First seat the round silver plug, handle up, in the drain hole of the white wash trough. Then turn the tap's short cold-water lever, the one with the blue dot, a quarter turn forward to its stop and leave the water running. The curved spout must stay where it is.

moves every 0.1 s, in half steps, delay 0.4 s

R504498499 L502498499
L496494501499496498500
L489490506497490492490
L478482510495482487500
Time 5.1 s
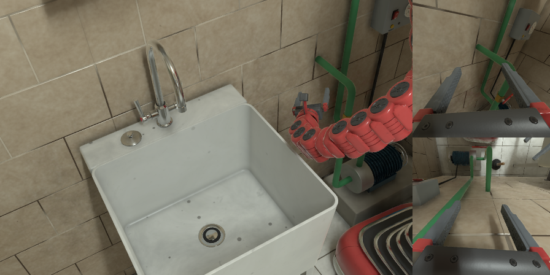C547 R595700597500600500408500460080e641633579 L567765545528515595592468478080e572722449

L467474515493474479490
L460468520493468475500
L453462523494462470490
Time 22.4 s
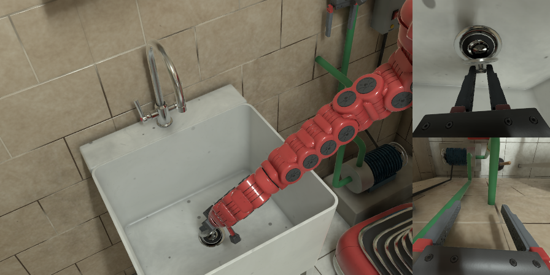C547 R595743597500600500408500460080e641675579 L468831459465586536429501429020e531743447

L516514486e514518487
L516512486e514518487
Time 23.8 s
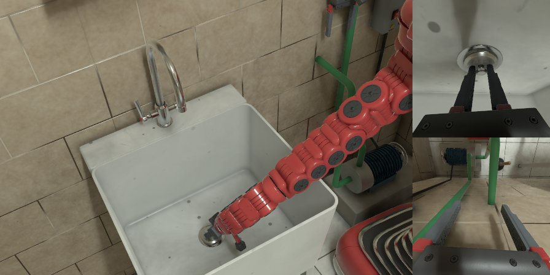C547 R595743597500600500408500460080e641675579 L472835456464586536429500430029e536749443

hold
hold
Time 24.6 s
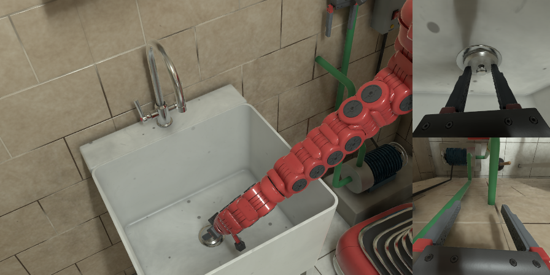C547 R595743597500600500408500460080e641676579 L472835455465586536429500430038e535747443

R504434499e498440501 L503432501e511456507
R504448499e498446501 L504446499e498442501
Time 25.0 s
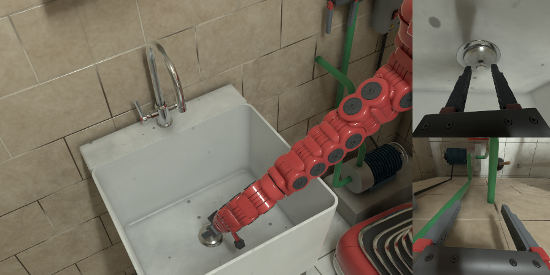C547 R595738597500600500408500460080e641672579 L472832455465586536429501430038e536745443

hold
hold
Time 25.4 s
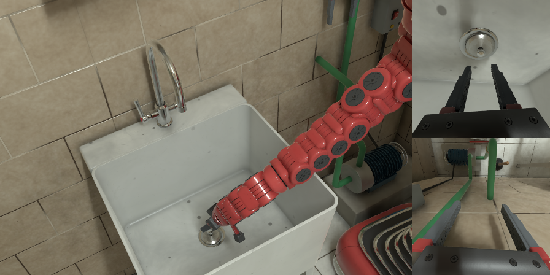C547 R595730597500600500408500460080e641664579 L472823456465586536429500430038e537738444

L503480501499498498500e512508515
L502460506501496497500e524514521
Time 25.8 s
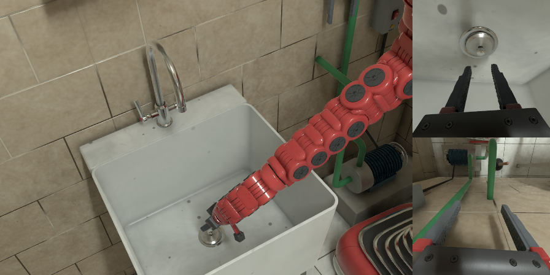C547 R595730597500600500408500460080e641663579 L472822455465586536429501430038e535735443

L496388550505478484500
L500380568507470477521
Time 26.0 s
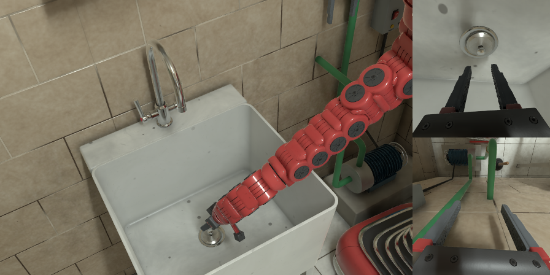C547 R595730597500600500408500460080e641663579 L472822456465587536429501429038e536735444

L496372582509464476500
L497374590509458476500
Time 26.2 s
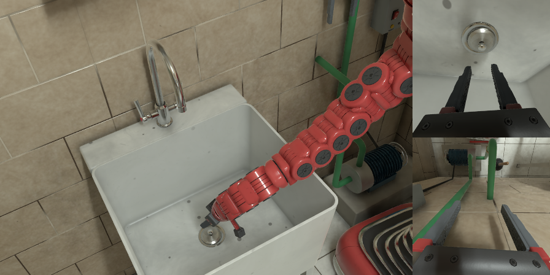C547 R595730597500600500408500460080e641662579 L472817456466587536431502427038e538737446

L494374593508456480500
L493374596507454483500
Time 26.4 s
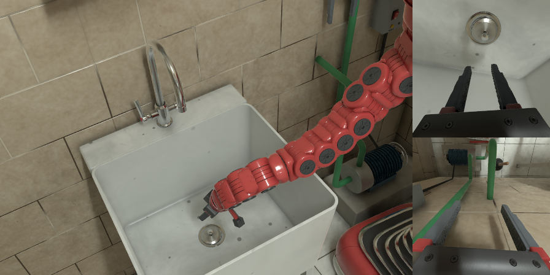C547 R595730597500600500408500460080e641662579 L472809460468588535435506424038e541737447

L493372596505454490500
L491372598504454494500
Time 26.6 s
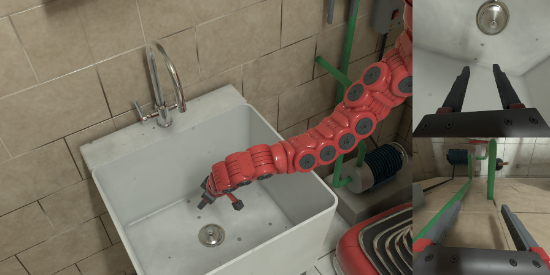C547 R595730597500600500408500460080e641662579 L471800466470589533443511418052e541735450

L491374598506452498500
L494374599505452502500
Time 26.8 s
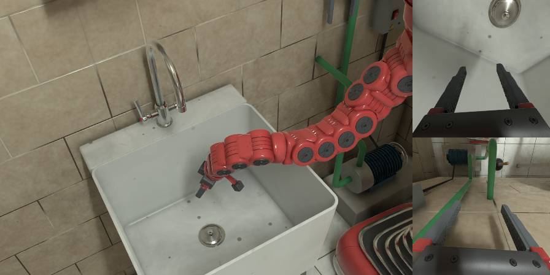C547 R595730597500600500408500460080e641662579 L471791473471590531454515413059e541732453

L493372597506452506500
L498374598506452506500e487444572
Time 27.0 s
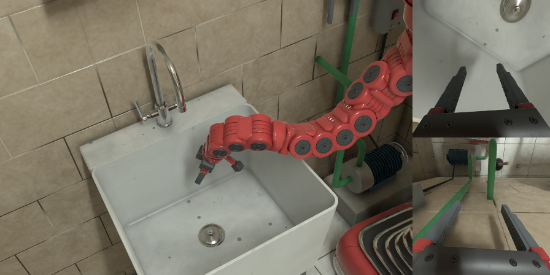C547 R595730597500600500408500460080e641662579 L470782480470591529465517408059e539729456

L497372596507450508500e487430568
L497372596509450508500e485416567
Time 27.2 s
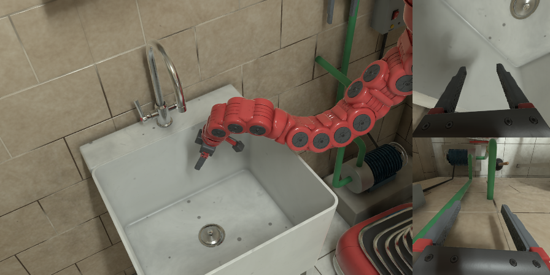C547 R595730597500600500408500460080e641662579 L469773487467591525476518405059e539726461

Re498502501 L494374589510450509500e486410570
L492380581510450509500e491406577
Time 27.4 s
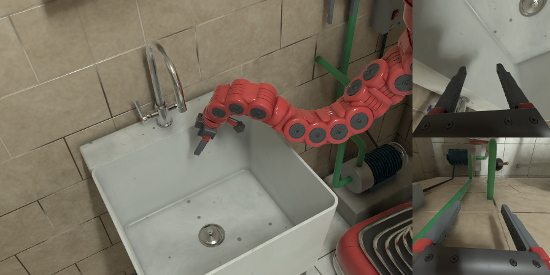C547 R595730597500600500408500460080e641662579 L469764495463590522488519403059e538723466

L487390568509454508500
R504498499 L485400554509458508500e501418576
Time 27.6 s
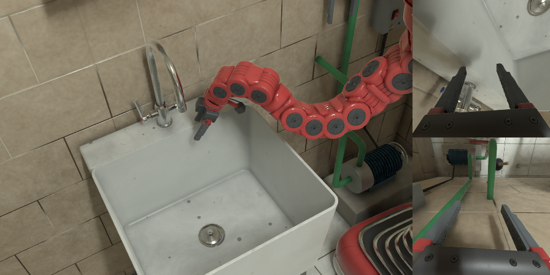C547 R595730597500600500408500460080e641662579 L468754502458589518500520402059e537719471

Re498496501 L485414541509466508500
L485430530508472506500
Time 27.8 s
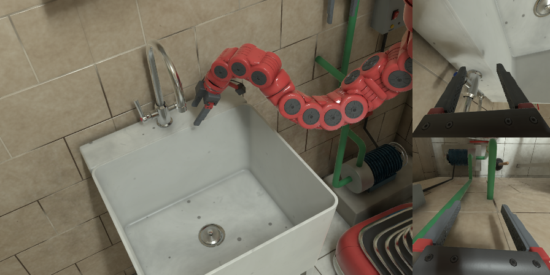C547 R595729597500600500408500460080e641663579 L468745508454588515512522403059e536712476

L488446519506478504500
L492460513504486505500
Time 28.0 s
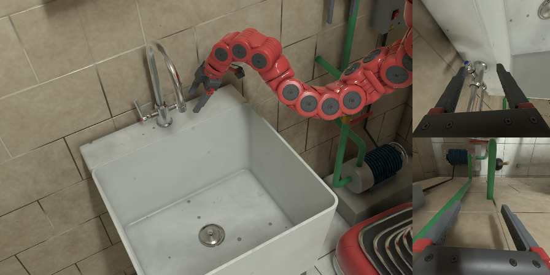C547 R595729597500600500408500460080e641663579 L467739513452587512521524405059e535705482

L496476506
L499488503501496502500
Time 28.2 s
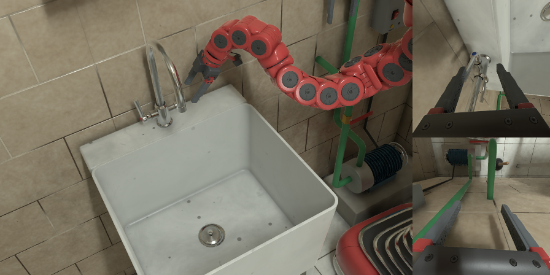C547 R595730597500600500408500460080e641663579 L465731517449585508531527409059e535700487

hold
hold
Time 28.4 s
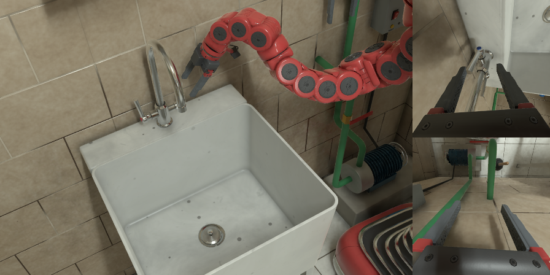C547 R595729597500600500408500460080e641662579 L464727519448585507536529411059e535696491

hold
L504496499
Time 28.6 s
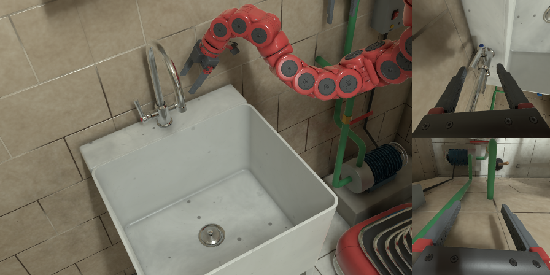C547 R595729597500600500408500460080e641662579 L464726519447584506537530412059e535695493

L502498499
L493512498
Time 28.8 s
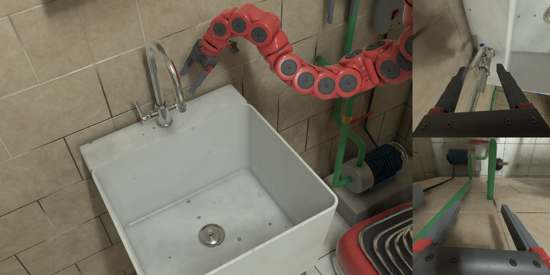C547 R595729597500600500408500460080e641662579 L463726519447584506538530412059e535695494

L485526499
L478538499501500502500
L478540497
L489530487
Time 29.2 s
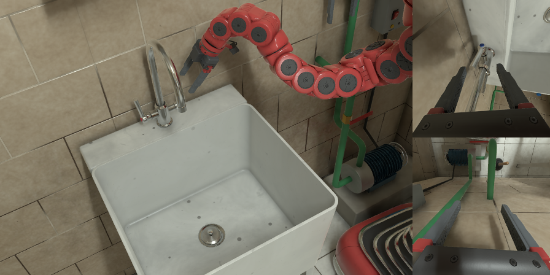C547 R595729597500600500408500460080e641662579 L463725519447584506538530413059e535695494

L502520474
L515512459
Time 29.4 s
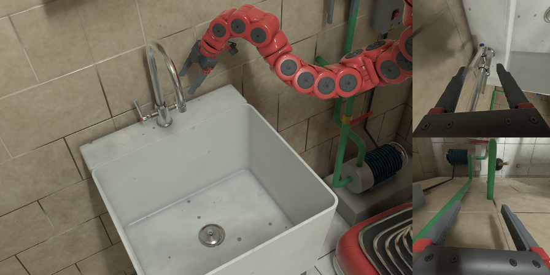C547 R595729597500600500408500460080e641662579 L463726519447584506538530413059e535695494

L525512445
L530518435
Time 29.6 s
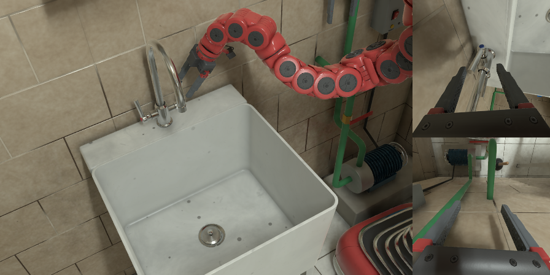C547 R595729597500600500408500460080e641662579 L461730519447584506538530413059e534697495

L532526432
R503496497 L530534435
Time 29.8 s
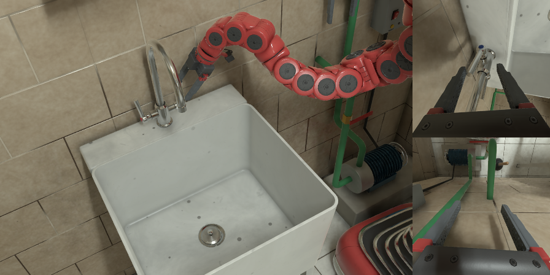C547 R595729597500600500408500460080e641662579 L459732519446584507537531413062e535699494

L528544440496496495507
L527552442496496495500
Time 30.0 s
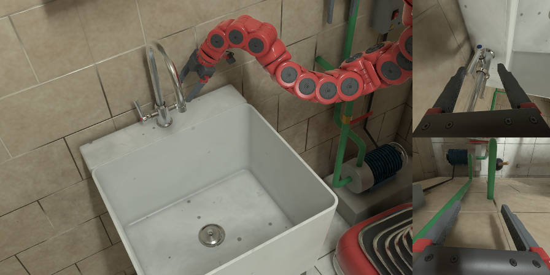C547 R595730598500600500408500460080e641662579 L460732517445583508536532413063e535700489

L522558448
L519566456
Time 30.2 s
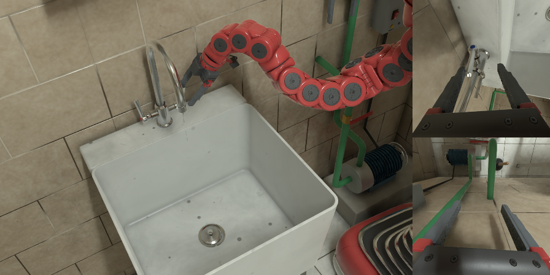C547 R595729597500600500408500460080e641662579 L463733513444583508536533413063e536701483

R499498498 L515572463
L508570474
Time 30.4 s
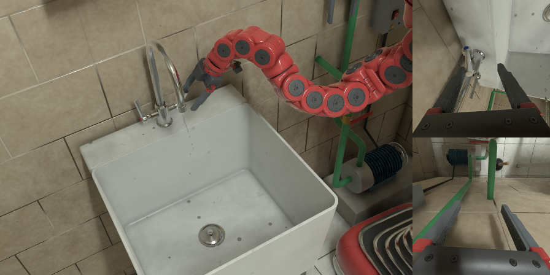C547 R596729597500600500408500460080e641662579 L464734510444582509536533413063e537703478

L504566482
L500552487
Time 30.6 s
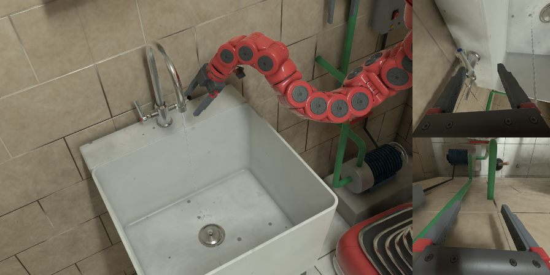C547 R596729597500600500408500460080e641662579 L466737506444582509536534413063e539705474

hold
hold
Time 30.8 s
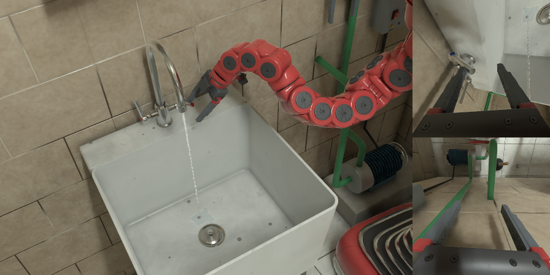C547 R596729597500600500408500460080e641662579 L468740504444582509536534413062e540708471

hold
L508498493
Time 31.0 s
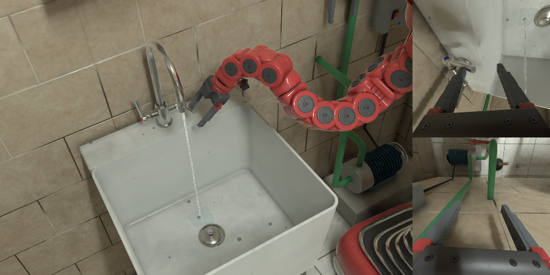C547 R596729597500600500408500460080e641662579 L469744502444582508537533413061e542710469

L525476492497498497519
L547450490499498498500
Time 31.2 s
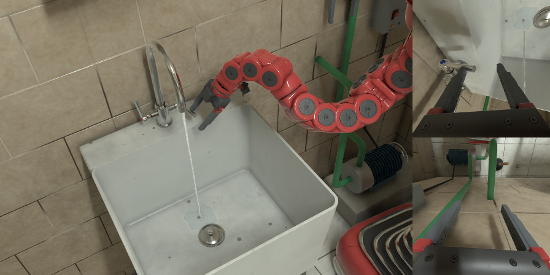C547 R596729597500600500408500460080e641662579 L469748502444582508536533413061e542712469

Re500500500 L566426488501500502500e513456458
Re498500501 L577416484e516442448
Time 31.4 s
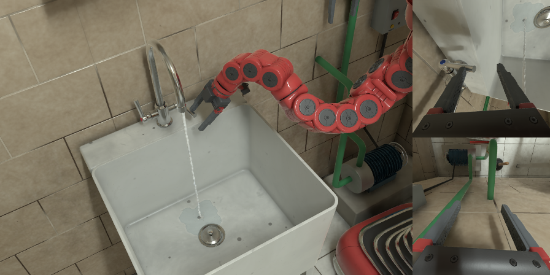C547 R596729597500600500408500460080e641662579 L469748502444582508536533413061e542712469

L578424486e516440448
L568438487e514450459
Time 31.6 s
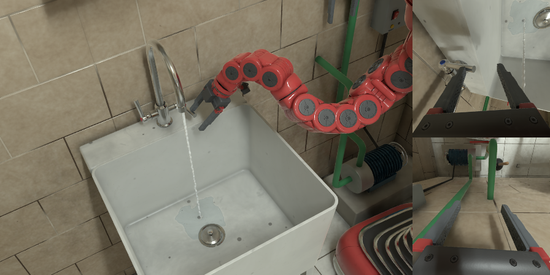C547 R596729597500600500408500460080e641662579 L469748502444583508537533413061e543711468

Re498508505 L557454489499500498500e510456467
L546464493e508464474
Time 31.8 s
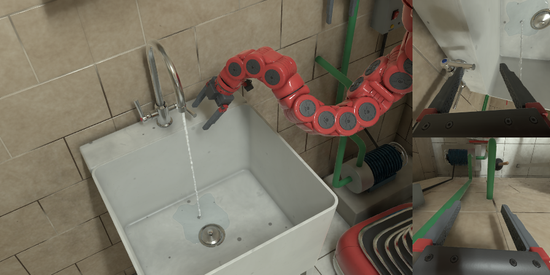C547 R595729597500600500408500460080e641662579 L473743501444583508537533413079e543709465

Re500496500 L533472493e509468482
L524484496
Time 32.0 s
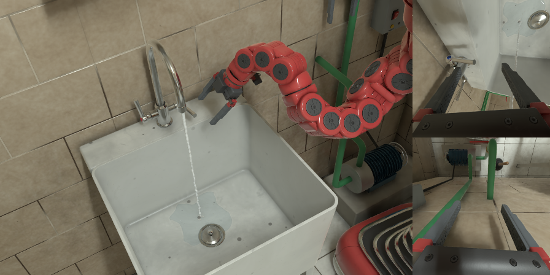C547 R596729597500600500408500460080e641662579 L479737500443582508536534413080e545705461

hold
hold
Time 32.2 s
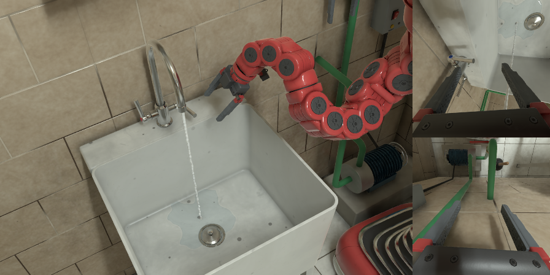C547 R596729597500600500408500460080e641663579 L482734499443582508536534413080e546701458

hold
hold
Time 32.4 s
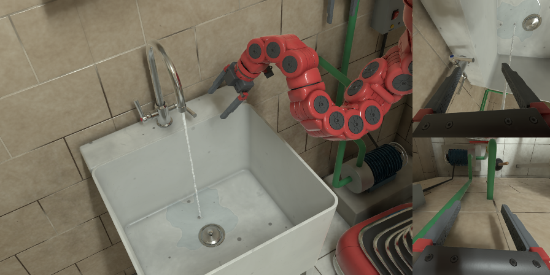C547 R595729597500600500408500460080e641663579 L486731499443582508537534413080e547699456

L503496497
hold
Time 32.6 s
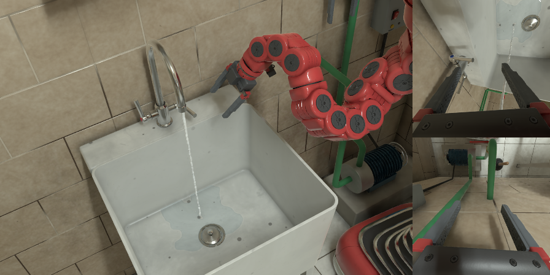C547 R595729597500600500408500460080e641663579 L487730499443582508537534413080e547697456

hold
hold
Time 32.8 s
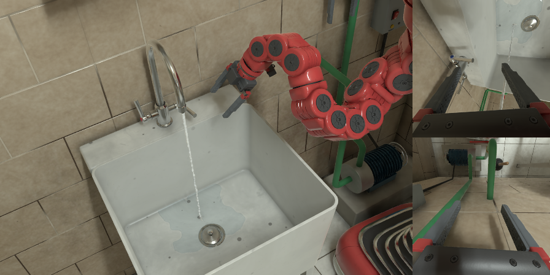C547 R595729597500600500408500460080e641662579 L487730499444582508537534413080e547697456

hold
hold
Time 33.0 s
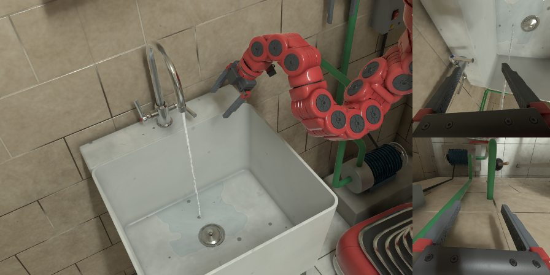C547 R595729597500600500408500460080e641662579 L487730499444582508537534413080e547697456

hold
hold
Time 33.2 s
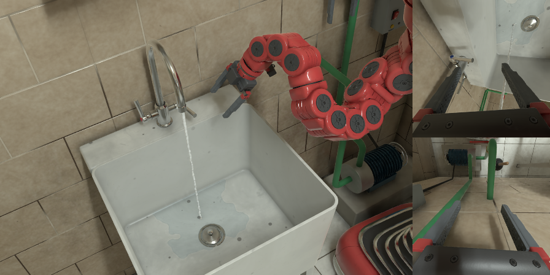C547 R595729597500600500408500460080e641662579 L487730498444582508537534413080e547697455

hold
hold
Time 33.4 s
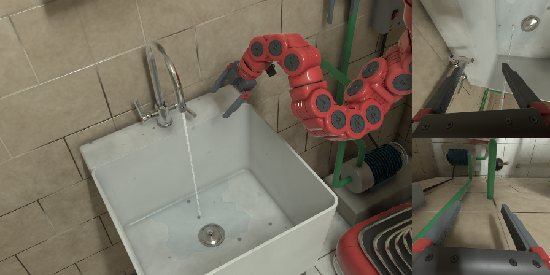C547 R595729597500600500408500460080e641662579 L487730498444582508537533413080e547697455

hold
hold
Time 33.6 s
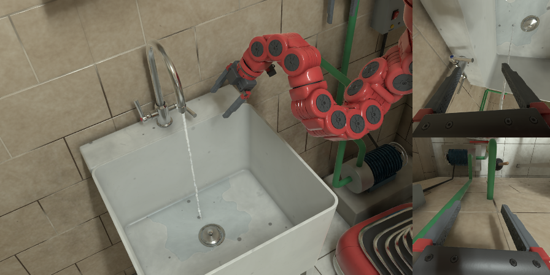C547 R595729597500600500408500460080e641662579 L487730498444582508537533413080e547697455

hold
hold
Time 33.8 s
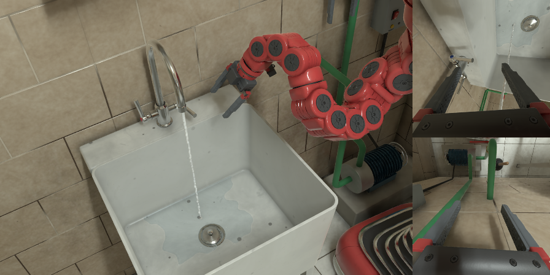C547 R595729597500600500408500460080e641662579 L487730498444582508537533413080e547697455

hold
hold
